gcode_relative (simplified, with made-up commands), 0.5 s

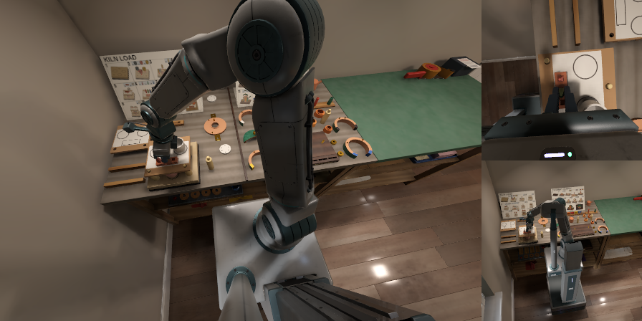R 359 369 978, 0 31 -95, 100 0 0, 10. Base. Camera -9 139 1493, 51 -9 -86, -17 -99 0

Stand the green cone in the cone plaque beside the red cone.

G91 G1 X0.3 Y0.1 Z-4.6 A0.0 B0.0 C0.0 S6.2
